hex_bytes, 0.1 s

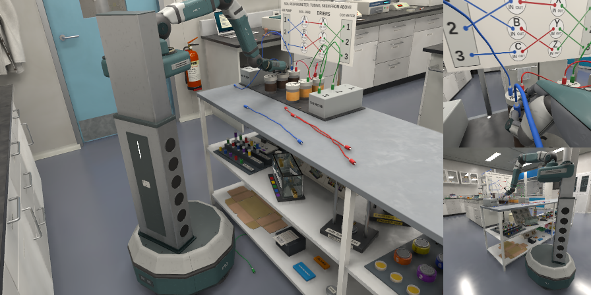R 284 540 1977, 19 67 72, 98 -13 -13, 0, tips 22 37 105, 19 59 107, 6 45 63. Base. Camera 1437, -4 44 90, 100 8 0

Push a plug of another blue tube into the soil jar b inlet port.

8278067EC81580F84BFFF800800800800800800800800800800800800
